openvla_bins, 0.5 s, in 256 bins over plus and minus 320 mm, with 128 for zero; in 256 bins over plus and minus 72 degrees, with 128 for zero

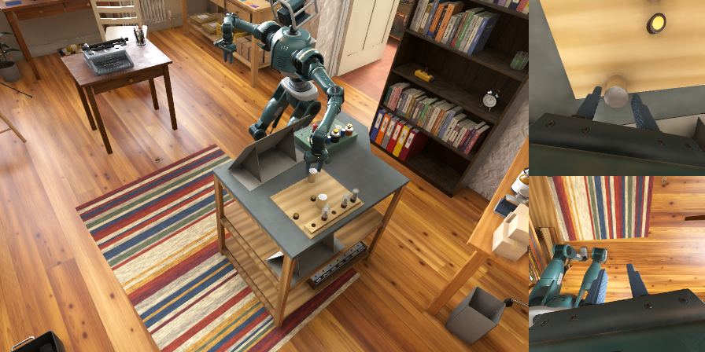R -234 -747 2253, -4 71 71, -77 -47 43, 34. L 247 -28 1755, -4 71 70, -96 17 -24, 53. Base. Camera 1282, 5 -71 -70

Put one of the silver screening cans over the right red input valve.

128 128 128 128 128 128 80 127 134 134 128 128 128 124 128 128 128
